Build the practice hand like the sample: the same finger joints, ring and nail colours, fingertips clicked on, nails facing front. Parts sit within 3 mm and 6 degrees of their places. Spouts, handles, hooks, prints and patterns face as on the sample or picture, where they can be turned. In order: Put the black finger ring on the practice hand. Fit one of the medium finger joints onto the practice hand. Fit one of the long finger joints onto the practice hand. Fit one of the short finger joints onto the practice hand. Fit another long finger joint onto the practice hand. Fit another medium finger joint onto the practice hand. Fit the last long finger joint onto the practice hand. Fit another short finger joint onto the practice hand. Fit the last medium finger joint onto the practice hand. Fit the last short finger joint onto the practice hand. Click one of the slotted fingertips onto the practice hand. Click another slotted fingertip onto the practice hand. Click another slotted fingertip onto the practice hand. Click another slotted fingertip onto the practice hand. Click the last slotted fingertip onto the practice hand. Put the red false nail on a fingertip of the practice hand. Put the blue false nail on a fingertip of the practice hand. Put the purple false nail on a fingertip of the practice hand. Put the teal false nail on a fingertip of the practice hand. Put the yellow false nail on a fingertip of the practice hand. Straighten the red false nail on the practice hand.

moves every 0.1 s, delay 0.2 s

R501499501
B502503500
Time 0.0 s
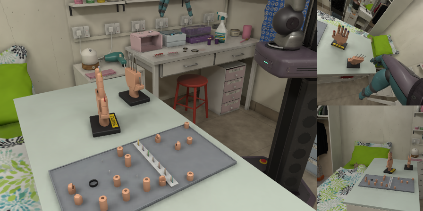C528 R520535524500600500400500497096t515488623i521606624m504606625r487607622l472604602e631455520

B509512500
B518524500
B527536500
B533544500
B536549501
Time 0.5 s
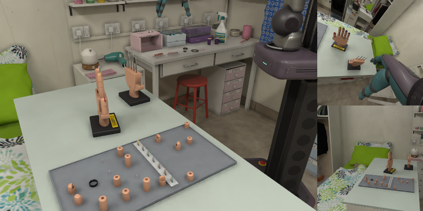C528 R516534518500600500400500497096t515488623i521606624m504606625r487607622l472604602e627455515

B537550501
B535548500
R501500501 B532542500
B526534500
B518524500
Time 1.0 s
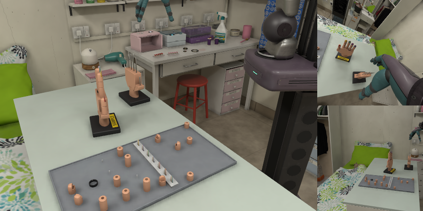C528 R497535491500600500400500497096t515488623i521606624m504606625r487607622l472604602e610455490

B508512500
hold
hold
hold
hold
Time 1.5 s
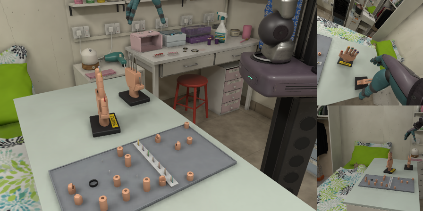C528 R492535483500600500400500497096t515488623i521606624m504606625r487607622l472604602e603454479

hold
hold
hold
hold
R501502501
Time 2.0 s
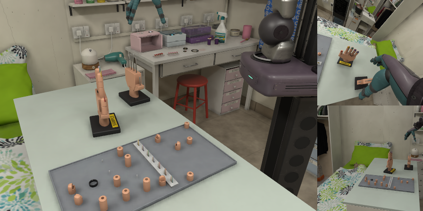C528 R491535483500600500400500497096t515488623i521606624m504606625r487607622l472604602e602455479

R501508501e500509500
R501517501e500518500
R501526500e500526500
R501532500e498528500
R501532500e498528500
R501531501e499528500
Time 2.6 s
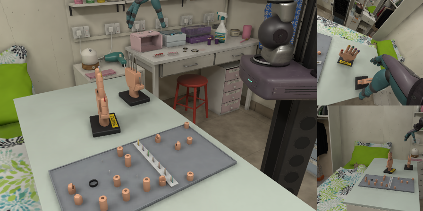C528 R491541483500600500400500497096t515488623i521606624m504606625r487607622l472604602e602461479

R501528501e500528500
R501528501e500528500
R501527501e500528500
R501527501e500528500
R501526501e500528500
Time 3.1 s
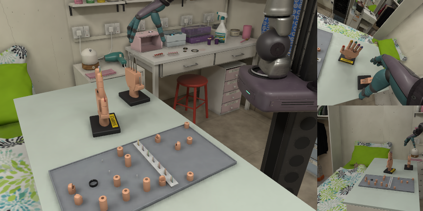C528 R491552483500600500400500497096t515488623i521606624m504606625r487607622l472604602e601470479

R501522501e502528500
R501515500e502522500
hold
hold
hold
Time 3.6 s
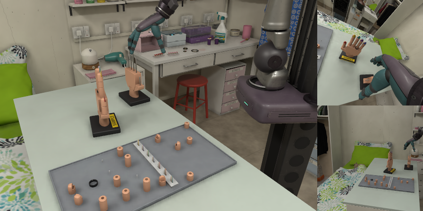C528 R491563483500600500400500497096t515488623i521606624m504606625r487607622l472604602e602482479

hold
R501500501
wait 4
R501499501
R502499501
hold
hold
R501500501
hold
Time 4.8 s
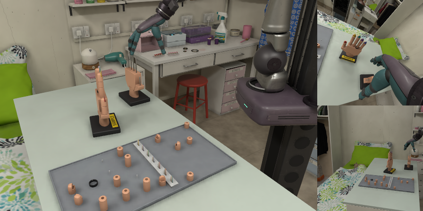C528 R492563483500600500400500497096t515488623i521606624m504606625r487607622l472604602e602482479

hold
Rm500499500
Ri498500500m500485500r500492501l500499501
Ri496500500m500453485r500462496l502480507
Ri495500500m501444465r502437471l505448499
Rm502456453r502445450l507437472
Ri498500500m502481463r502471450l505457452
Rr501494471
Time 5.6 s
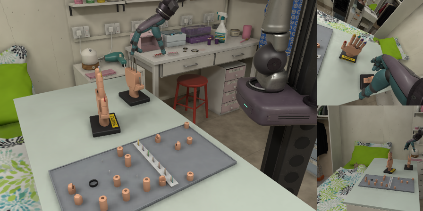C528 R492563483500600500400500497081t515488623i518606624m504563612r487568617l473582609e602482479

Rl500500480
Rr501501497
R500496497t500511501i499489501m500500499l501500498
R498491491500501500500
R493489477500502500500t500513501i500487501
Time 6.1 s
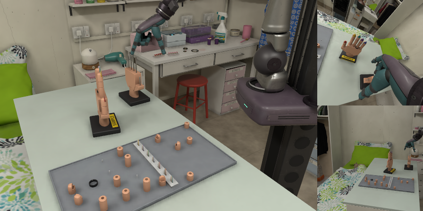C528 R492563483500600500400500497071t515488623i516605624m506544575r490540567l478539561e602482479

R487492460500504500500t500510497i500487490
R482500444500506500500t500511491i500487486
R478509433500507500500t501513483i501489483
R476516427500507500500t501510485i502491490
R476521425500507501500t501511490i501494496
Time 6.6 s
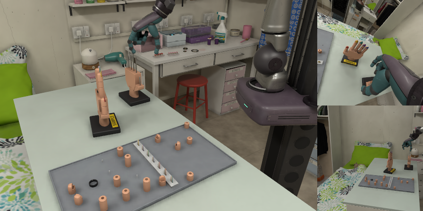C528 R488560472500600500400500501042t515506622i515582617m506544574r491541566l479539560e600483479

R476523425499507501500t499504496
R477526427499507501500t500503499i500497500
R477528428499507501500t500501499i501497499
R478531429500507501500t501509498i502490497m500500498r499500498l500500498
R478533430500507500500t500502500i500497499m500500499r499500500l500500499
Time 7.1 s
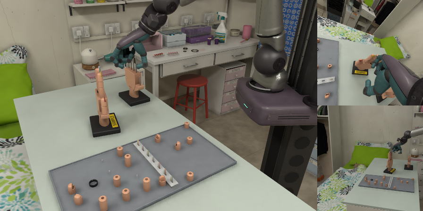C528 R478568443500600500401500510025t516519606i516574608m506544574r491541566l479539560e583485472

R479535431500507500500t501509498i501491497m500500498r500500498l500500498
R479537432500507501500t500498501i499505502m500500501r500500501l500500501
R479539433499507501500
R480542435499507501500
R480545437499506501500
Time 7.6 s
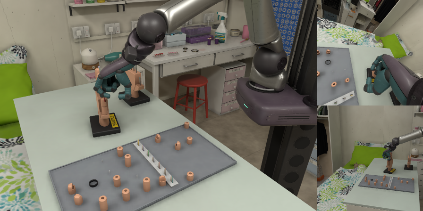C528 R467583411501600500402500521015t517526605i517567606m506544573r490540565l479539559e563499450

R482550441500506501500
R483555445500505501500
R486556455500505500500
R490555466
R494546479
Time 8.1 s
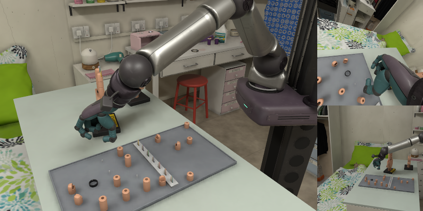C528 R460601388500600500404500529020t517523606i517572608m506544574r490540566l479539560e552516434

R497536490499501501500
R499523497
hold
hold
hold
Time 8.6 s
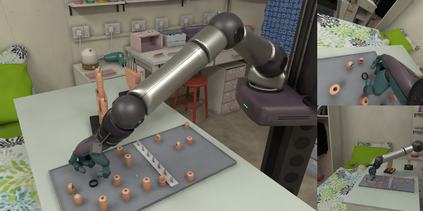C528 R456619379500600500405500532020t517523606i517572608m506544574r490540566l479539560e547533425

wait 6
R501498501
hold
hold
R502503500
R502508500
R502513500
R501514500
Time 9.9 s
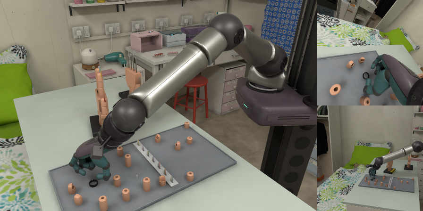C528 R456621379500600500405500532020t517523606i517572608m506544574r490540566l479539560e547534424

R501513500
R501510501
R501506501
hold
hold
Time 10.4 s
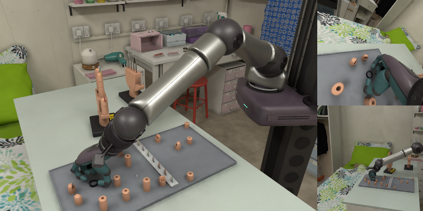C528 R457626378500600500405500532020t517523606i517572608m506544574r490540566l479539560e546536423

Rt501505500i501495500
hold
Ri500495500
Rt500502500i500495500
Ri500495500
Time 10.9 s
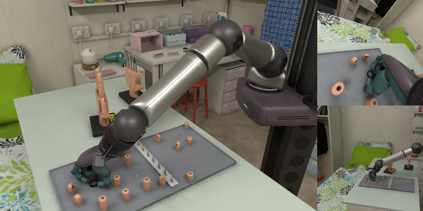C528 R457627378500600500405500532014t517526606i518567608m506544574r490540566l479539560e546537423

Rt500501500i501495500
Rt500499500i500499500
Rt500501499i500498499m500500499r500500499l500500499
Rm500500497r500500497l501500497
Rt500503499i500497499
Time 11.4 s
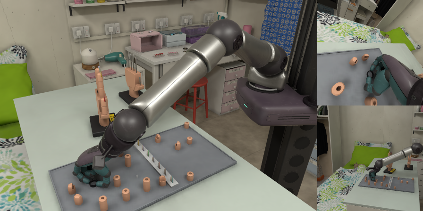C528 R457627378500600500405500532011t517527607i518563608m506544574r490540566l479539560e546537423

Rm500500497r500500497
Rm500500497r500500497l500500498
Rm500500497
Ri501496498r500501498l500501498
hold
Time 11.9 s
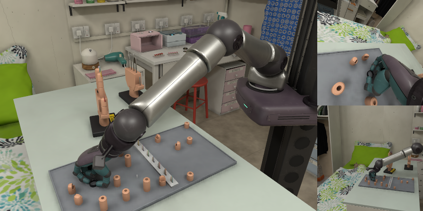C528 R457627378500600500405500532010t517529606i518563608m506544569r490540562l479539556e546537423

R501494501
R501486501
R501471503500499500500
R501455506
R502440513499497500500e506463521
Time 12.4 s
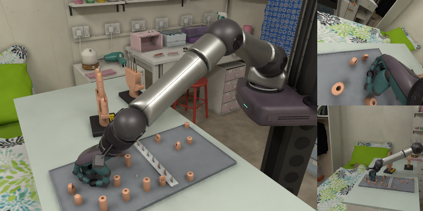C528 R457625378500600500405500532010t518528607i518563608m506544568r490541561l479540555e547535424

R503432521499494500500
R504429531499491500500
R505431540499489499500
R506436547498487499500
R507441554498485499500
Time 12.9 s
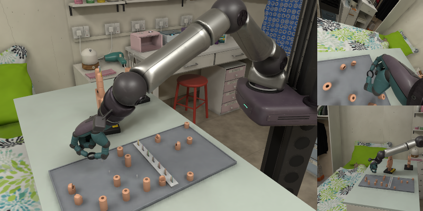C528 R457601385500600499403500525010t518528607i518563608m506544568r490541561l479540555e551516436

R507447560498483499500
R508452564498482499500
R508457568498481499500
R508461570497480499500
R508466573497480498500
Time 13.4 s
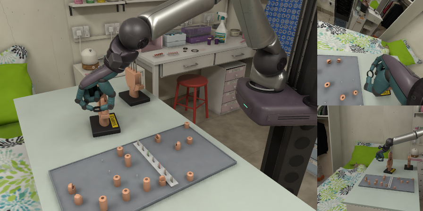C528 R460578408502600496400502503010t518528607i518563608m506544568r490541561l479540555e559498459

R508470574497479498500
R508473575498478498500
R508476577498478498500
R508480578498478498500e510500554
R509483579498478498500
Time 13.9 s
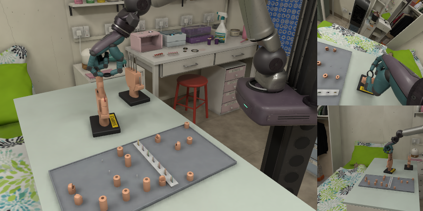C528 R463567434505600494403504478010t518528607i518563608m506544568r490541561l479540555e566492479

R508486580498477498500
R509489580498477498500
R508492580498477497500
R509496580498477497500
R509500580498477497500
